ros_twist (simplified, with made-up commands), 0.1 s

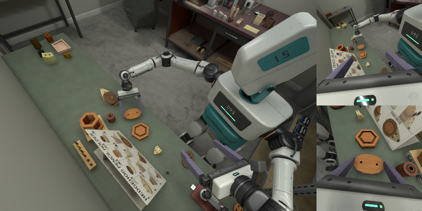R 513 -376 886, 15 62 -77, 97 -23 0, 110. L 435 80 1266, -11 -79 -60, -97 21 -10, 128. Base. Camera 678 119 1789, -33 -43 -84, -86 51 7

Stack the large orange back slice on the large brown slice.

right_twist: {linear: {x: 0.045, y: -0.103, z: 0.109}, angular: {x: -0.02, y: 0.00, z: -0.65}}
right_gripper: {position: 0.100}
left_twist: {linear: {x: 0.000, y: 0.000, z: 0.000}, angular: {x: 0.00, y: 0.00, z: 0.00}}
left_gripper: {position: 0.128}
cmd_vel: {linear: {x: 0.000, y: 0.000}, angular: {z: 0.00}}
